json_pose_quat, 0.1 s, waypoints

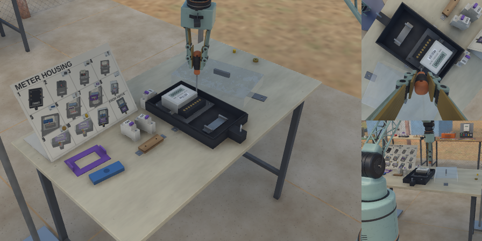R 937 -84 192, 0 0 -100, 88 47 0, 31. Camera 82 963 966, 52 -58 -62, -74 -67 0
{"arm": {"position": [0.937, -0.084, 0.192], "rotation": [0.001, -0.514, -0.858, 0.000], "gripper": 0.031}}

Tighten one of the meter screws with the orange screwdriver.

{"arm": {"position": [0.935, -0.083, 0.192], "rotation": [0.001, -0.208, -0.978, 0.000], "gripper": 0.022}}
